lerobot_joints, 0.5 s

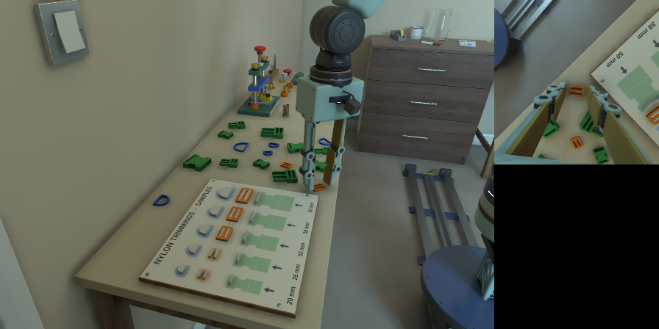R joints -31 37 110 0 33 82, 649 369 35, 0 0 -100, 78 62 0, 44. Torso joints 20. Camera 605 1148 484, 24 -84 -48, -96 -28 1
{"j1.pos": -30.7, "j2.pos": 36.8, "j3.pos": 109.9, "j4.pos": 0.3, "j5.pos": 33.4, "j6.pos": 81.9, "grip.pos": 25, "t1.pos": 20.4}

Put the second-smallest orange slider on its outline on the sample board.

{"j1.pos": -30.7, "j2.pos": 37.5, "j3.pos": 110.2, "j4.pos": 0.3, "j5.pos": 32.3, "j6.pos": 81.9, "grip.pos": 25, "t1.pos": 20.4}
